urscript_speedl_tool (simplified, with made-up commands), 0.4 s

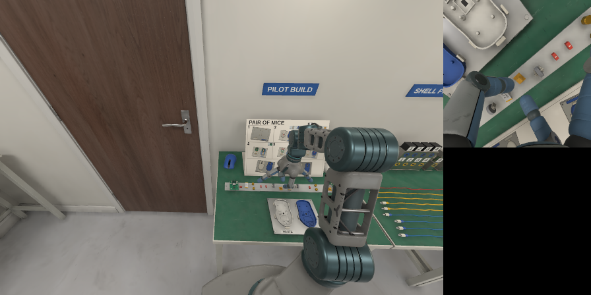R 302 651 513, 0 100 0, -2 0 100, 19, tips 0 -19 157, 122 0 140, 0 19 157, -122 0 140. Base. Camera 708, 0 64 76, 100 0 0

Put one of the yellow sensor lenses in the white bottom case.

speedl(in_tool([0.011, 0.004, 0.050, -0.02, 0.00, -0.04]), a=5)
rq_move(228)
set_thumb([0.000, 0.002, 0.000])
set_index([0.004, 0.000, -0.003])
set_middle([0.000, -0.003, -0.001])
set_ring([-0.004, 0.000, -0.003])
set_base([0.000, 0.000, 0.000])
